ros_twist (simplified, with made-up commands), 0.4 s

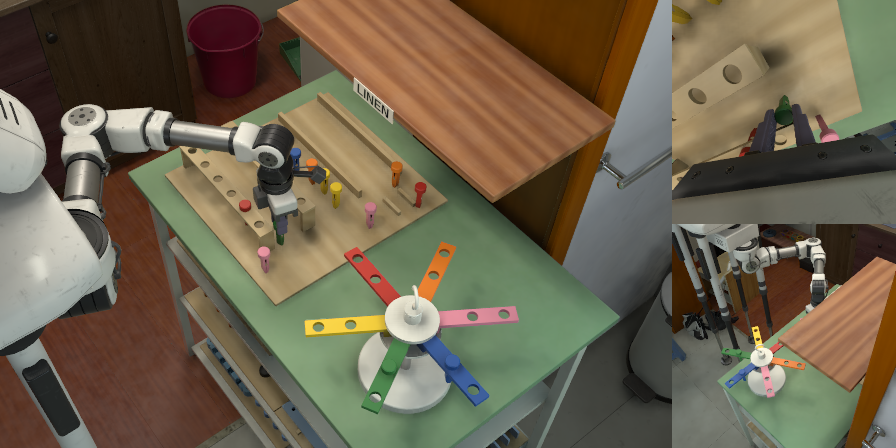R 663 58 77, 0 0 -100, -26 -97 0, 23. Camera 84 -879 1411, 39 50 -77, 80 -60 1

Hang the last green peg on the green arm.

twist: {linear: {x: -0.004, y: -0.094, z: 0.126}, angular: {x: 0.00, y: 0.00, z: 0.00}}
gripper: {position: 0.000}
